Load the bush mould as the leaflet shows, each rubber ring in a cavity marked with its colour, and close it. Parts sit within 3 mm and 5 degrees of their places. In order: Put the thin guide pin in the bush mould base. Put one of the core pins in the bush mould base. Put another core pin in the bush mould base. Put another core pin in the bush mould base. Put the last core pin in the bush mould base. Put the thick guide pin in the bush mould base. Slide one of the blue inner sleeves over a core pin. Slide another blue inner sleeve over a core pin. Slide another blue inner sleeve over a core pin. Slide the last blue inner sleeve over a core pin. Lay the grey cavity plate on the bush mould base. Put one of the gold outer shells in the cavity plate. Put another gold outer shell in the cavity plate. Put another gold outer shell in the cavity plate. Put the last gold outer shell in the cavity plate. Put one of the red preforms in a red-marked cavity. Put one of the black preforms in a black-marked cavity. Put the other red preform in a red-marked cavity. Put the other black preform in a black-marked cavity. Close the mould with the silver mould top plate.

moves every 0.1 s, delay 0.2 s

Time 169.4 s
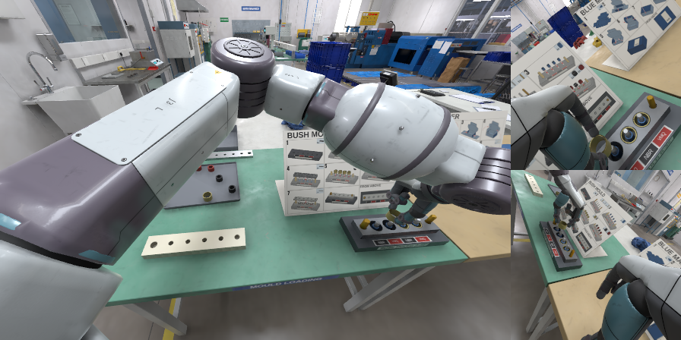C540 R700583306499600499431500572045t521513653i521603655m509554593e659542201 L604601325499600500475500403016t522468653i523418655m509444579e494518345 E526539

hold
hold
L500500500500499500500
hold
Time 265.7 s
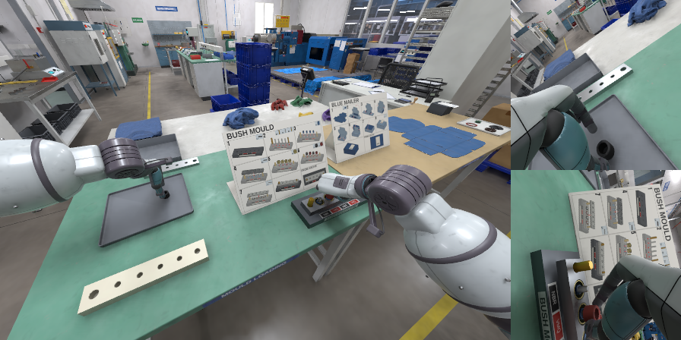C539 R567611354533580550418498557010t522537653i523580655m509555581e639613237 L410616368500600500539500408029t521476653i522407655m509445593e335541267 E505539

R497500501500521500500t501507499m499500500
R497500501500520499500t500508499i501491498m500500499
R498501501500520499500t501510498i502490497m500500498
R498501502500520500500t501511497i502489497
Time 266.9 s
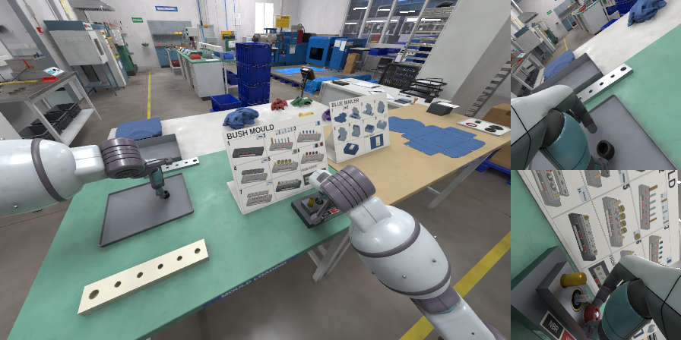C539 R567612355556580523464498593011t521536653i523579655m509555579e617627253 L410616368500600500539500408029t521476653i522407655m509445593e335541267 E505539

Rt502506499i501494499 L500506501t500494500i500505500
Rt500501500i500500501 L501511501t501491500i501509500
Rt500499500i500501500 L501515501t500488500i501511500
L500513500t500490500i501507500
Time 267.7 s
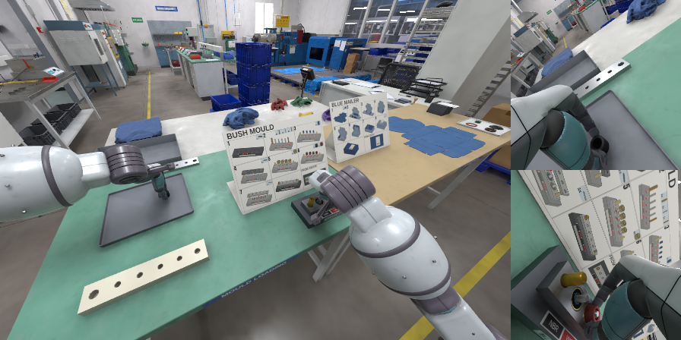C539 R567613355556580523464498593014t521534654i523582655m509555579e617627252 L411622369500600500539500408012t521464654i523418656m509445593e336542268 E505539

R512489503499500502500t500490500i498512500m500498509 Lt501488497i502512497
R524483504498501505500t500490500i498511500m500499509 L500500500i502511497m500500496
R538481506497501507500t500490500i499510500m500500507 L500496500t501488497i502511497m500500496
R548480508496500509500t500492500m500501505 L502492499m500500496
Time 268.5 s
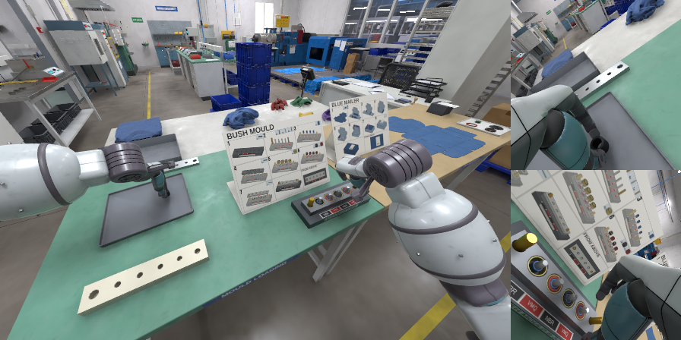C539 R588602358545588518465499594040t521516654i521600655m509554592e626621251 L413619367500600500539500408008t521462652i524422655m509446585e336542268 E505539

R557483510496500510500e514486499 L549488477500503500500e512495525
R557483510496501510500 L551488477500503500500e515496529
R558483509496501510500 L552488477499503500500m500499498e520497534
R557484509496500510500 L553488478499503500500
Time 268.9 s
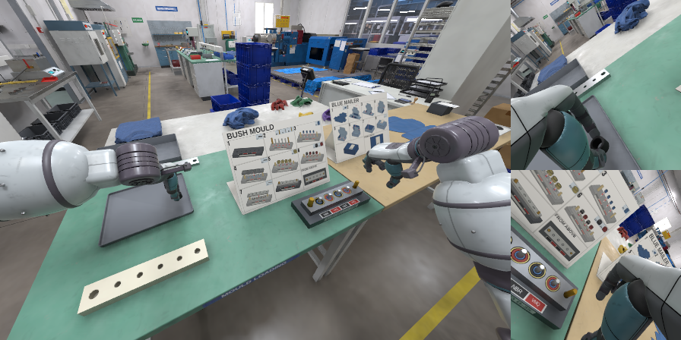C539 R608596361533593513465499594041t521516654i521600655m509554593e633614249 L428614359500600501536501407008t521462653i524422655m509446581e339541275 E505539

R558484510496500510500 L554488480499503500500
R558486510496500510500 L554490481499503500500e532499543
R558486510497501510500 L555490484500503500500e536496545
R557487509497501509500 L555489486500503500500e541495546
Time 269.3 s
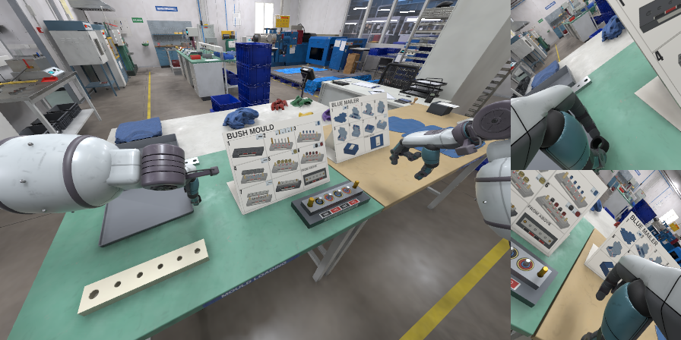C539 R633588365517598507465500594041t521516654i521600655m509554593e639606251 L452608349500600501531501405008t521462653i524422655m509445579e348540289 E505539

R552489509497500508500 L556490487499504500500e544496545
R545492507497500507500 L557490488499504500500e548497544
R534495506498500506500 L557490491500504500500e552496542
R523501504498501504500 L557491494500503500500e555497540
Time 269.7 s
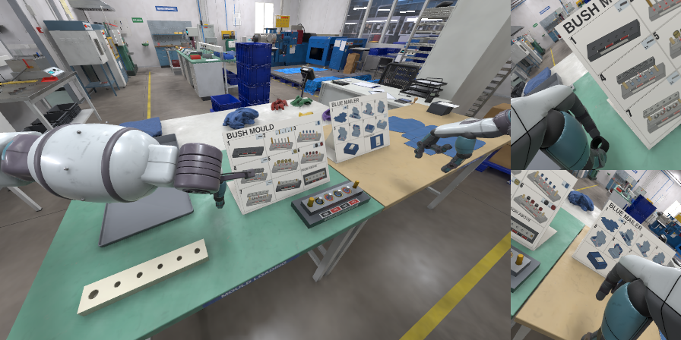C539 R655584368504600502465500594041t521516654i521600655m509554593e643597257 L474604343500600501527501404008t521462653i524422655m509445579e364539307 E505539

R512502502 L557491497499503500500e556497536
L557491499499504500500e556496532
R500499500501500499500 L557492501500504500500e556497528
L557493503500504499500e556498523
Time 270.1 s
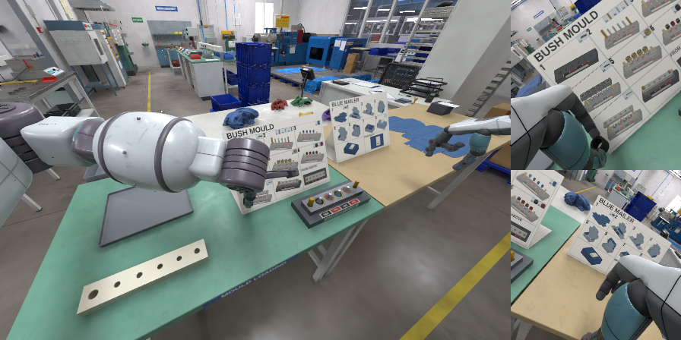C539 R663583369498600499466500594041t521516654i521600655m509554593e644591260 L497600340499600500523500403008t521462653i524422655m509445579e386537323 E505539

L558494506500504499500e555497520
L557497508500504499500e553498517
L557499510500504500500e552500515
L557498512501504500500e553500511
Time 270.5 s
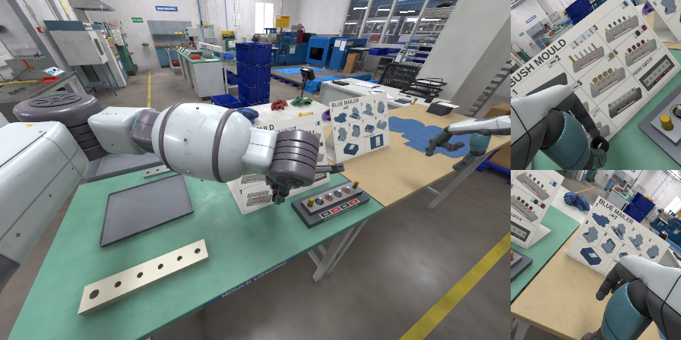C539 R663583369499600500466500594041t521516654i521600655m509554593e644591260 L520598342499600500517500402008t521462653i524422655m509445579e409536333 E505539

L556501513501504499500e552501508
L554504515501504499500e547502506
L548510514500503499500e542506504
L541512513501503499500
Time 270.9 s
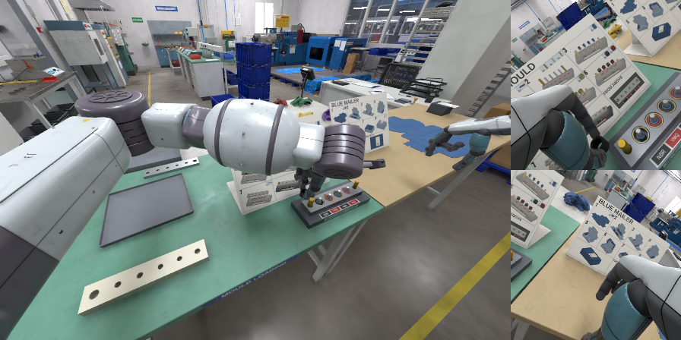C539 R663583369499600500466500594041t521516654i521600655m509554593e644591260 L541598346499600500513500401008t521462653i524422655m509445579e431536337 E505539

L527515510
L514516506
L504511503
Lt503490497i501510497m500499500
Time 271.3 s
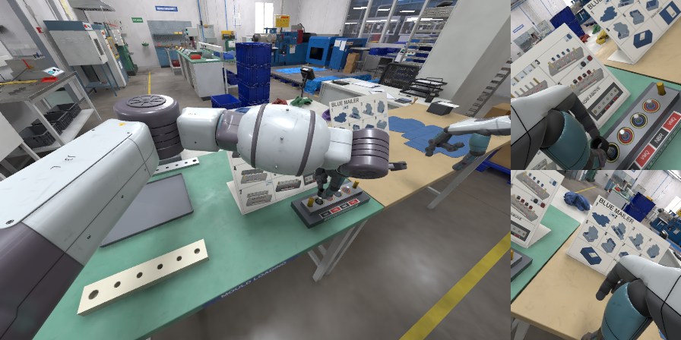C539 R663584369499600500466500594041t521516654i521600655m509554593e644591260 L558603350499600500509500400008t521462653i524422655m509445579e446538338 E505539

hold
hold
hold
L499506500
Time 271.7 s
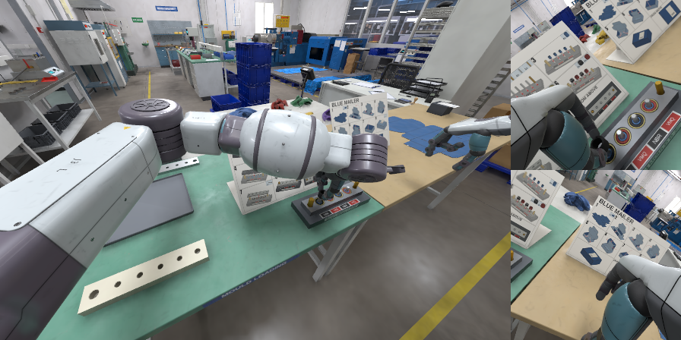C539 R663583369499600500466500594041t521516654i521600655m509554593e644591260 L559605351500600501509501400008t523462653i523422654m509444579e447540338 E505539

L497512499
L497515499500498500500
L499512500500495500500e505505500
L500509500500489500500e511504500
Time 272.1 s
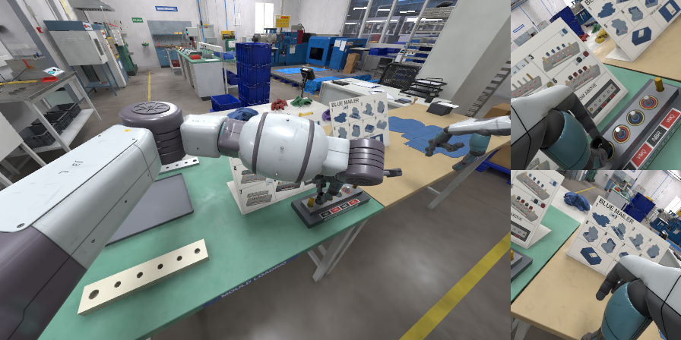C539 R663583369499600500466500594041t521516654i521600655m509554593e644591260 L558608351500600501509501400008t523462653i523422654m509444579e447542338 E505539

L501505499500484500500
L501503499500481500500t501490498
L500502499500480501500e521497499
L500501500500480501500e523486499
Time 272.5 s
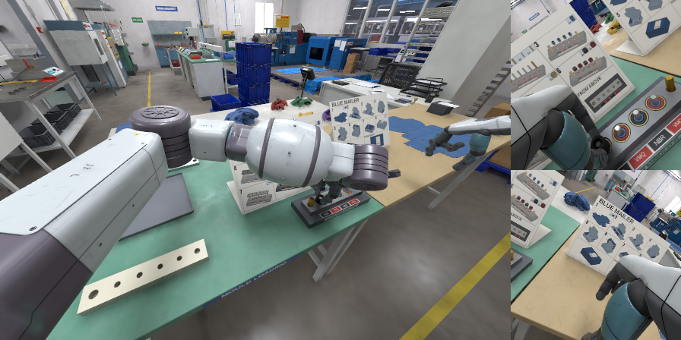C539 R663583369499600500466500594041t521516654i521600655m509554593e644591260 L558611350500600501525501403010t523463653i523421655m509444579e450544338 E505539

L500500500500480501500e522480499
L501501499500480500500e522483498
L500501500500481500500e522484497
L501501500500486500500e515486498
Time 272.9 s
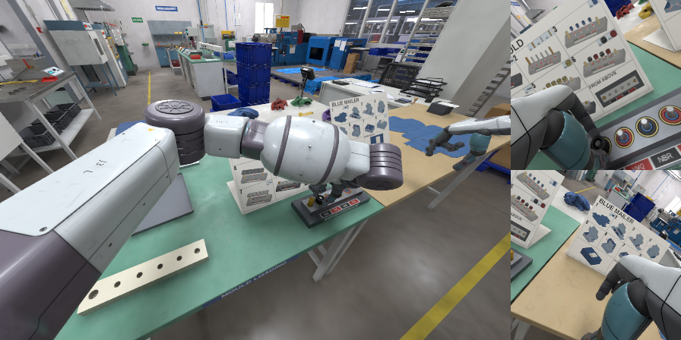C539 R663583369499600500466500594041t521516654i521600655m509554593e644591260 L558611350500600500551501414011t523464653i523421655m509444579e459541337 E505539

L500502500500492501500e511488498
L500502500
hold
hold
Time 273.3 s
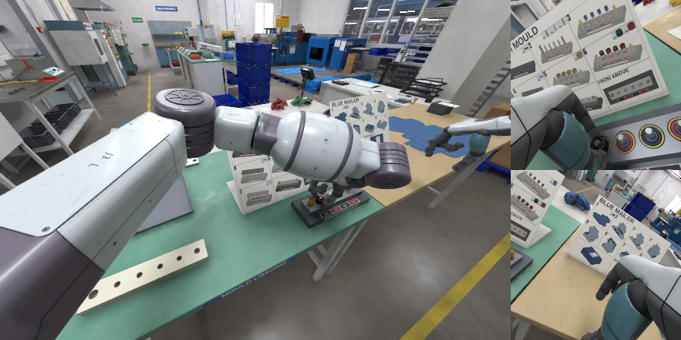C539 R663584369499600500466500594041t521516654i521600655m509554593e644592260 L558612350499600501566501425011t523464653i523421655m509444579e465536337 E505539

hold
hold
Lt500494499i501506499e500495500
L500501500t501500500i500501500e500492500
Lt500501500i500499500e500494500
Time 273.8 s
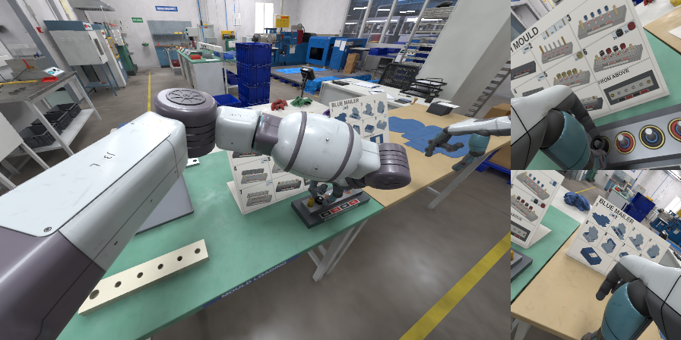C539 R663584369499600500466500594041t521516654i521600655m509554593e644591260 L558613350499600501565501424011t523464653i523421655m509444579e465536336 E505539

hold
Lt500501500i500499500e502493499
L500500500t500501500e502490499
L500498500t500506500i499496500m500500501e502490499
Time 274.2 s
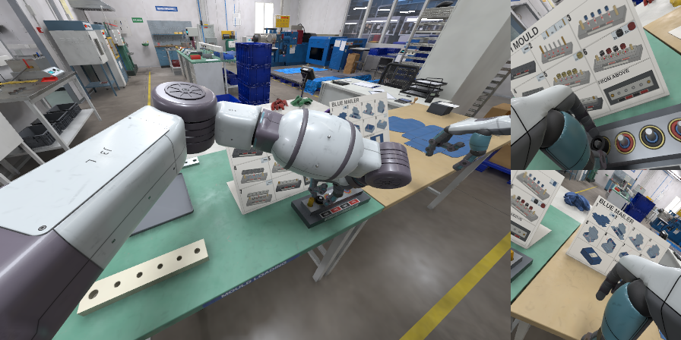C539 R663583369499600500466500594041t521516654i521600655m509554593e644591260 L558612350499600501565501424014t523466653i523419655m509444579e466533336 E505539

L500494500t499506500i499495500m500501506e499494500
L501485500t499504500m500500507e499488499
L500479500t499500500m500500507e499479498
L501476500m500499505e501469496
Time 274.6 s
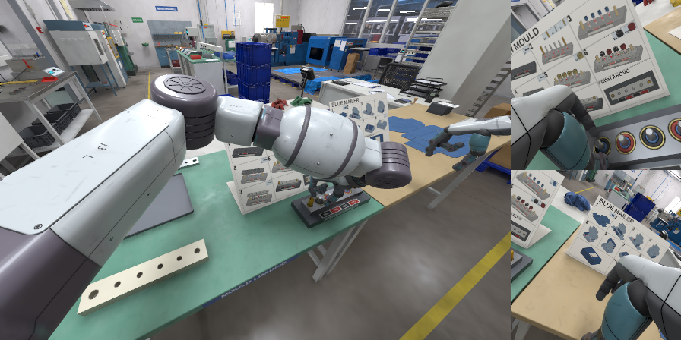C539 R663583369499600500466500594041t521516654i521600655m509554593e644591260 L558612350499600501565501424018t523469653i523417655m509444579e466529336 E505539

L500482499i500501500m500500503e502474496
Re499501501 L500489500m500500503
hold
L499502500m500500502
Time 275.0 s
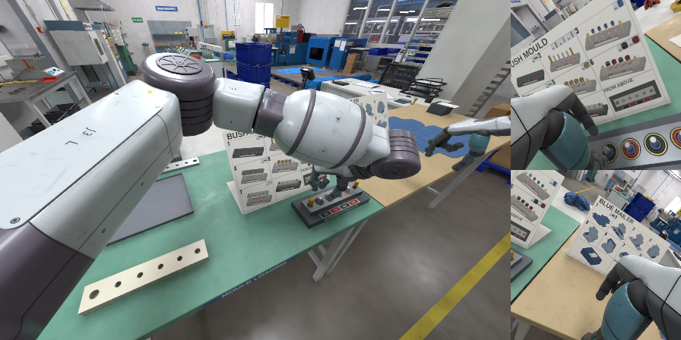C539 R663584370499600500466500594041t521516654i521600655m509554593e644591260 L558604351499600501565501424021t522470653i522413655m509444588e467521335 E505539

Lm500500502
hold
Lm499501502
Li500499500
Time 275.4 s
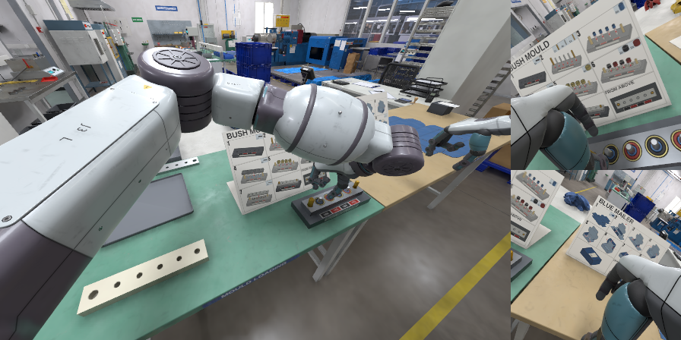C539 R663583369499600500466500594041t521516654i521600655m509554593e644591260 L558602350499600501565501424020t522470653i522414655m509444590e466520335 E505539

Lt500504501i500493501m499500505
Lt499517502i501480502m499498523
Lt500531501i504468501m498474550
Lt501534499i505466498m498434555
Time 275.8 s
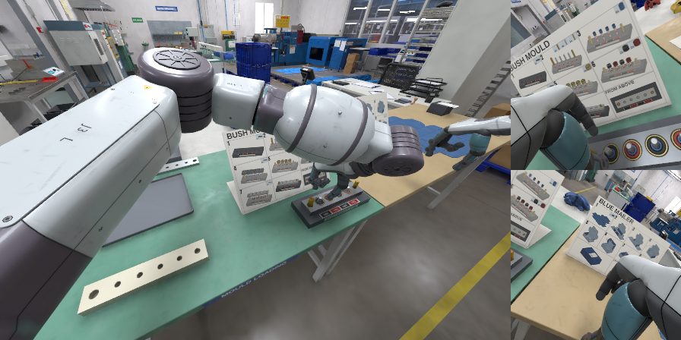C539 R663583369499600500466500594041t521516654i521600655m509554593e644591260 L558602350499600501565501424022t521471654i523413655m508445593e466520335 E505539

Lt501527496i503480497m499436536
Lt500516497i504488497m500456511
Lm500479500
hold
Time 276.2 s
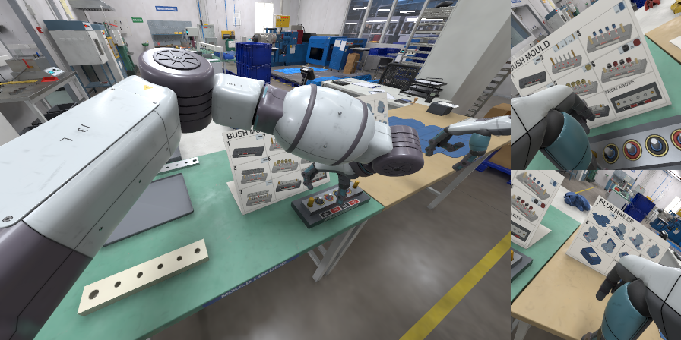C539 R663583369499600500466500594041t521516654i521600655m509554593e644591260 L558602350499600501565501424103t522506654i527375655m506391654e466520335 E505539

hold
L495494497t500498501i500501501m500503500
L489488493t500495501i500505501m500507500e488489501
L478486488t500492501i500508501m500510500e479479499
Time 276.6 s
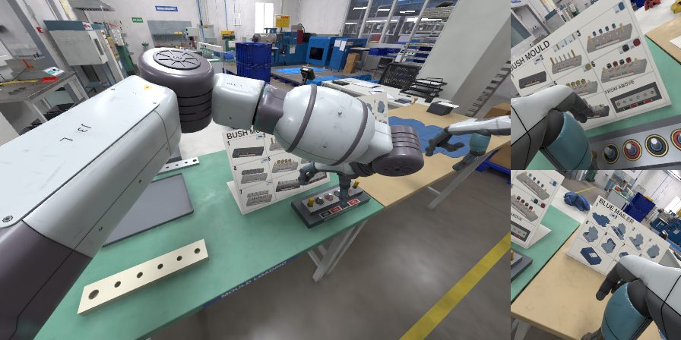C539 R663583369499600500466500594041t521516654i521600655m509554593e644591260 L558602350499600501565501424119t521514652i530370654m506371654e466520335 E505539

L469489482500501500500t500490501i500509500m500511500e474469497
L459491479t500488501i500505499m500511500e466471497
L452493477499501500500m500511500e458480498
L447497478499501500500i500504499m500511500e451490499
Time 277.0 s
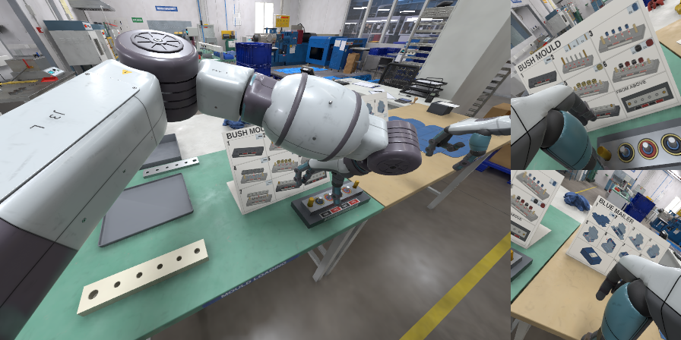C539 R663583369499600500466500594041t521516654i521600655m509554593e644591260 L550598346499600501565501424106t521507653i529381657m506381654e459512334 E505539

L446499481499502500500t500498498i500507499m500511500e454481494
L445501484499502501500t500495499i500510500m500505500e456474490
L445500486499502501500t500492500i500510500m500505500e452479489
L444502490499502501500t500490500i500505500e448489489
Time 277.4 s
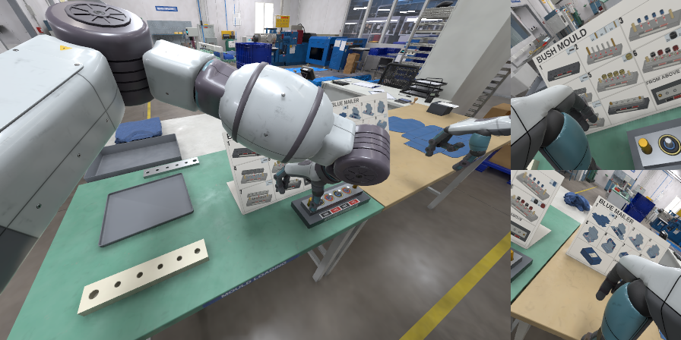C539 R663583369499600500466500594041t521516654i521600655m509554593e644591260 L533596338500600502564501423088t522498654i529386655m506393654e442505333 E505539

L443503495499502501500t500496500i501504500e444496488
L443504501499502501500t500497500i501504500e440500486
L444505505499503500500t500496500e439503482
L445505510500503500500t500497500i500501500m500501500e439505479
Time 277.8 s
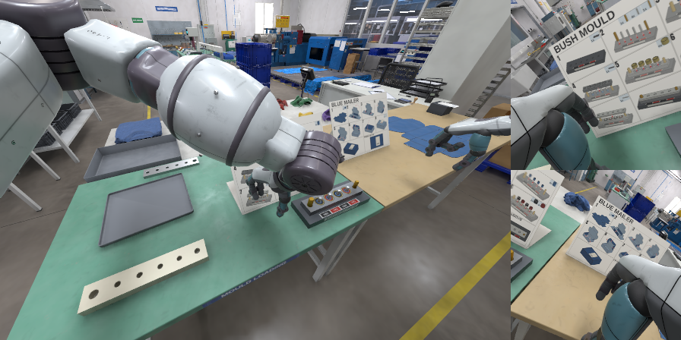C539 R663583369499600500466500594041t521516654i521600655m509554593e644591260 L510596334500600501561501421070t522489653i529396655m506399655e421499329 E505539

L446505514500503500500t499500500i500501500m499500500
L447507518500502501500t500501500e438517475
L448508522500503501500t500499500e442518472
L449508526e448514470
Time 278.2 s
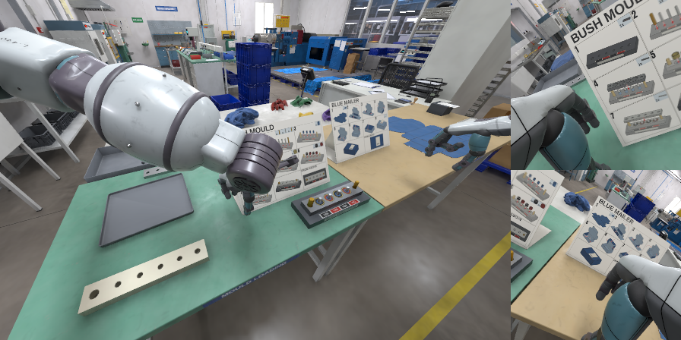C539 R663583369499600500466500594041t521516654i521600655m509554593e644592260 L485599337500600500557500418065t522486653i530400655m506400655e395501321 E505539

L452506529501503500500m501500500e453510468
L453507531500503500500e456512468
L455507533500503500500e461514470
L456508536501502500500e467514473
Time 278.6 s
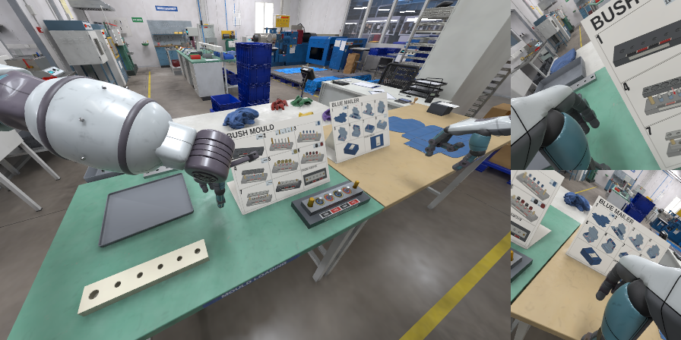C539 R663583369499600500466500594041t521516654i521600655m509554593e644591260 L465602347500600500554500416065t521485653i530400655m505400655e373507309 E505539

L458509537501502500500e470523476
L459508538501503500500e472525477
L459508539e479518481
L460508540501502500500e485510485
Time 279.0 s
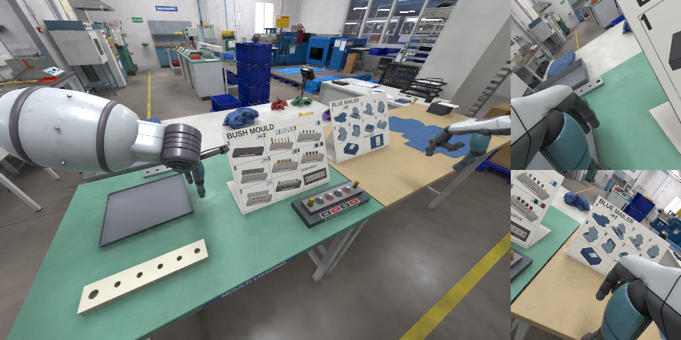C539 R663583369499600500466500594041t521516654i521600655m509554593e644591260 L448605362500600500551500414064t521485653i530400655m506400655e359513298 E505539

L462509540501503500500e491509490
L463508541501503500500e492507492
L463509542501502500500e495508496
L464508543501502500500e499506500
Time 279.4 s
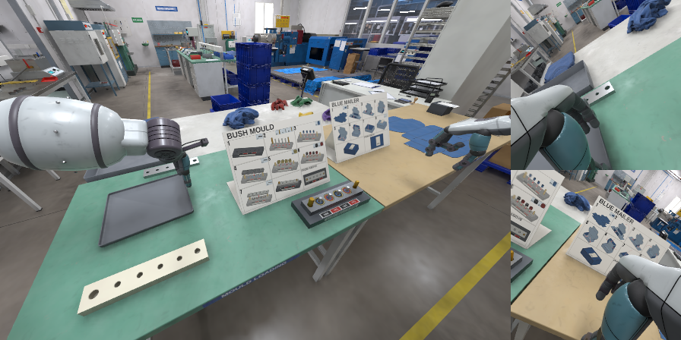C539 R663583369499600500466500594041t521516654i521600655m509554593e644591260 L432608378500600499548499412064t521485653i530400655m506400655e352519292 E505539

L464512542501502500500e501507503
L465510543501502500500e503506505
L466507543501502500500e505503507
L469512537501502500500e506507509
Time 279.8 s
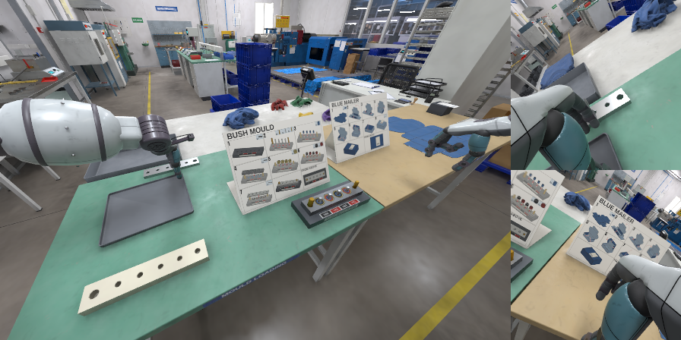C539 R663584369499600499466500594041t521516654i521600655m509554593e644592260 L417613395500600499545499410064t521485653i530400655m506400655e351523292 E505539

L474509534e507505510
L481509525501501500500e506504508
L488508517e505502506
L494506509
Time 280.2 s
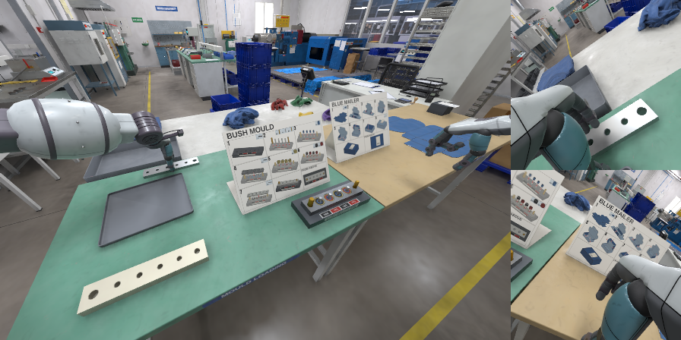C539 R663583369499600500466500594041t521516654i521600655m509554593e644591260 L404616410500600499542499409064t521485653i530400655m506400655e354524295 E505539

hold
hold
hold
hold
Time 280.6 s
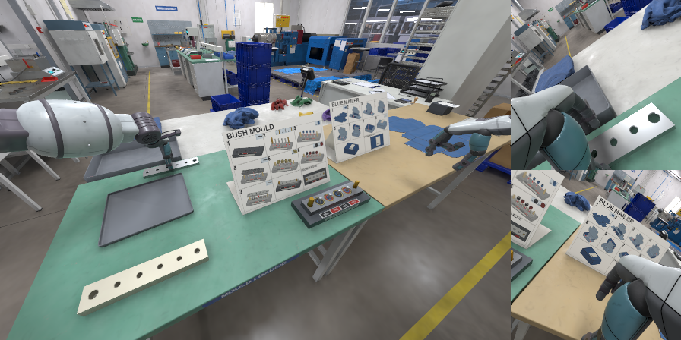C539 R663583369499600500466500594041t521516654i521600655m509554593e644591260 L400618415500600499542500409064t521485653i530400655m506400655e355525297 E505539

L501506500501500499500
L501512500
L501515500
L500513500
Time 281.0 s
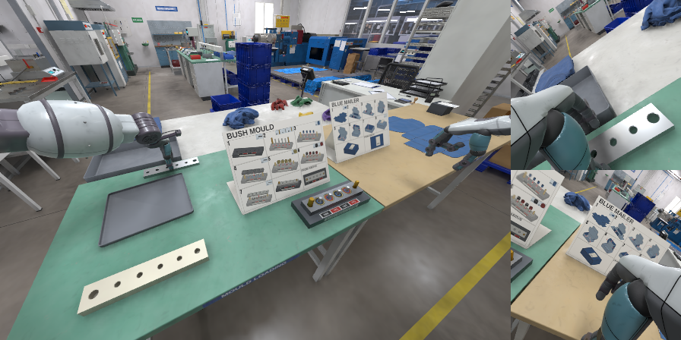C539 R663583369499600500466500594041t521516654i521600655m509554593e644591260 L400619415500600500542500409064t521485653i530400655m506400655e355525297 E505539

L500511500
L500508500
L501505500
Lt500499500
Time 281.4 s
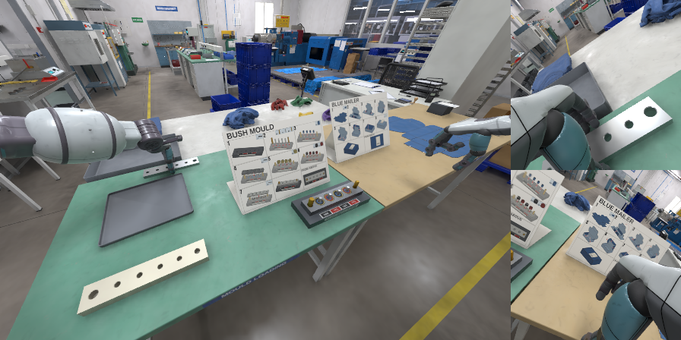C539 R663583369499600500466500594041t521516654i521600655m509554593e644591260 L400624415501600500542500409064t521485653i530400655m506400654e355528297 E505539

hold
Lt501499500
Lm499500500
Lt501496500i500504500m500503500
Lt501493500i500507500m500507500
Lt501490500i500510500m500510500
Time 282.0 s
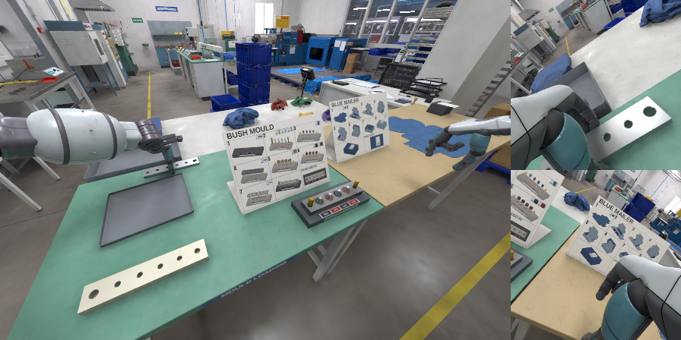C539 R663583369499600500466500594041t521516654i521600655m509554593e644591260 L401625415501600500542500409064t521485653i530400655m506400654e355528298 E505539

Lt501488500i500511500m500511500
Lt500489500i500500499m500499500
L500505499t501491499i499507499m500502499
Lt502480496i499514497m500506498
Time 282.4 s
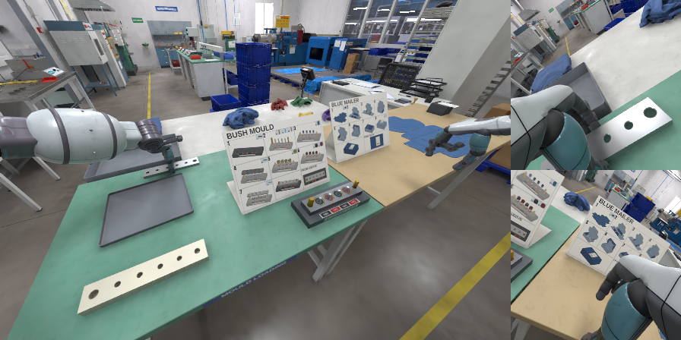C539 R663583369499600500466500594041t521516654i521600655m509554593e644591260 L400624416501600501542500409052t521479654i530407655m506407655e355528298 E505539

Lt503471493i499522495m500512497
L499502500i500521495
L500497500t503469492i500523495m501513497
L500492500
L500485500501500500500e498493498
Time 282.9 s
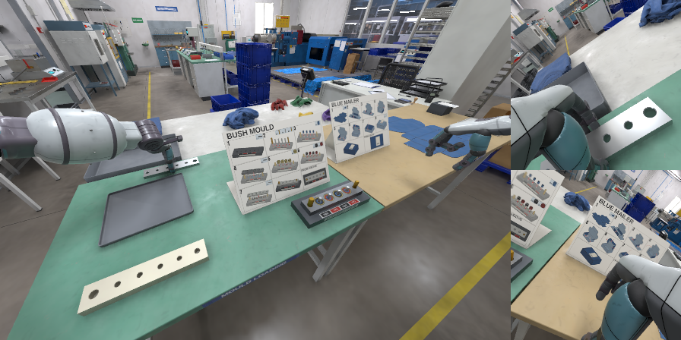C539 R663583369499600500466500594041t521516654i521600655m509554593e644591260 L401625415501600500542500409049t521477653i530408654m505407654e355528298 E505539

L503478496501502500500e496490493
L509471489501506500500e491489487
L515467479500511500500e486492481
L520469471500516500500e482493475
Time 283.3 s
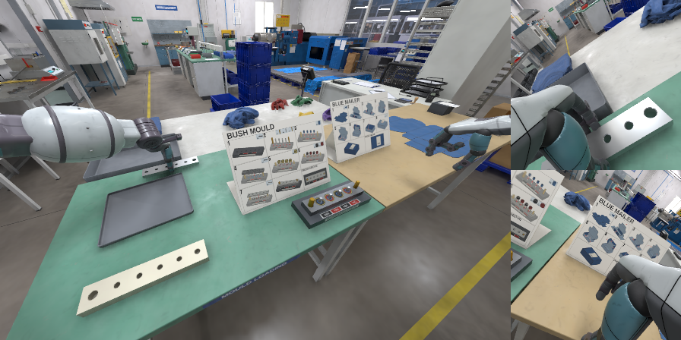C540 R663583369499600500466500594041t521516654i521600655m509554593e644591259 L401622414501600500541500409049t521477653i530408655m506408655e355526295 E505539

L524473465500519500500e482494474
L527479462500520500500e482496473
L528481461500520500500e484499475
L529482459500520499500e485500475
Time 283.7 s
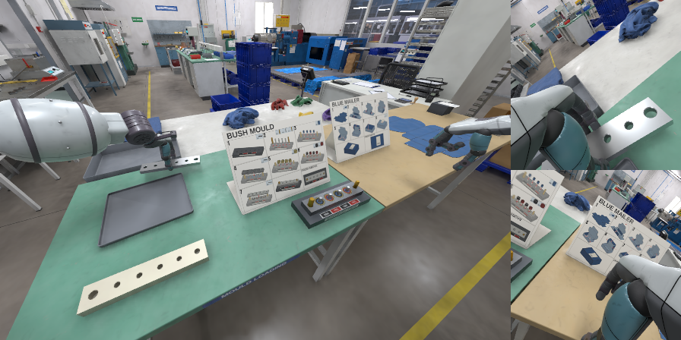C539 R663583369499600500466500594041t521516654i521600655m509554593e644591260 L408612404500600501522501402049t521477653i530408655m506408655e348524287 E505539

R501500499 L530482458499521499500
L531483457499521499500e487509478
L532483457499521500500
L533484456500520500500
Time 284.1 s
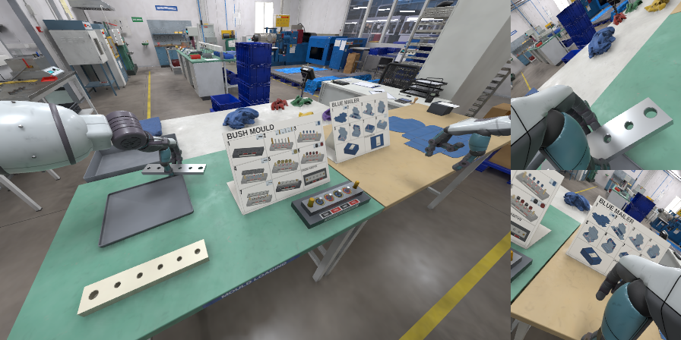C539 R663584369499600500466500594041t521516654i521600655m509554593e644591260 L419607388501600501494501400049t521477653i530409655m506408655e342524277 E505539

L535484455500520500500
L537484455499520500500
L538485455499521499500
Re501500500 L539485456499521499500e498497495
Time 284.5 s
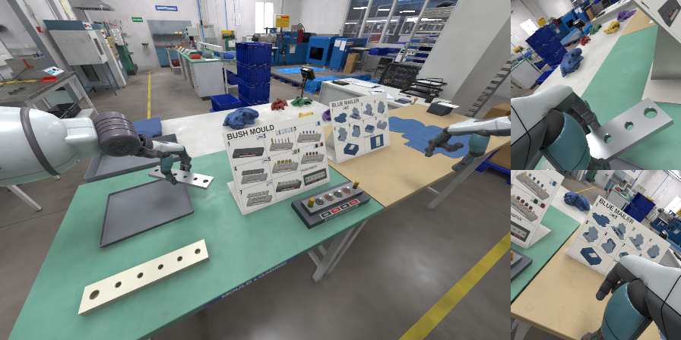C539 R663584369499600500466500594041t521516654i521600655m509554593e644592260 L432603371500600501466501406049t521478653i530409655m506408655e337528270 E505539

L539486455499520500500e500494499
L541486456499520500500e503491504
L542486458499520500500
L543487459499520500500
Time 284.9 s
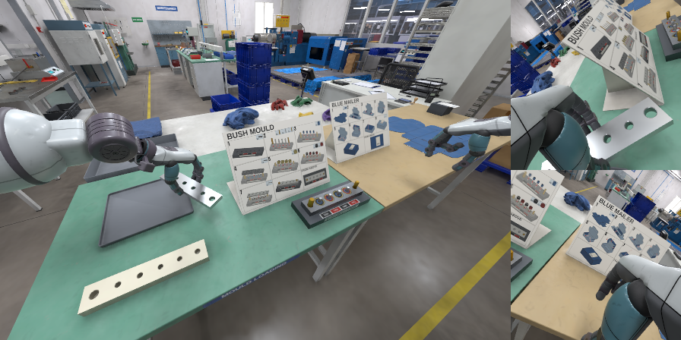C539 R663584369499600500466500594041t521516654i521600655m509554593e644591260 L447598353500600501441501419049t521478653i530409655m506408655e336527268 E505539

L545485462499520499500
L546488463499521499500e514485524
L547488466499521500500e520482531
L547489469499520500500e524480534
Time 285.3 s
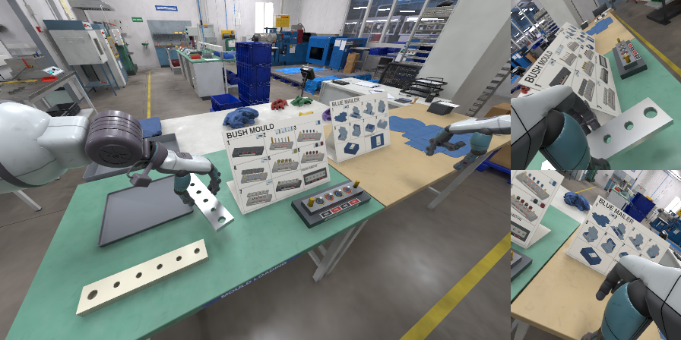C539 R663583369499600500466500594041t521516654i521600655m509554593e644591260 L461593338500600501424500436049t521478653i530409655m506408655e339523272 E505539

L548490473499520500500e529481538
L548489477499520500500e532483540
L548489481499521500500e537484542
L548491485499520499500e539486541
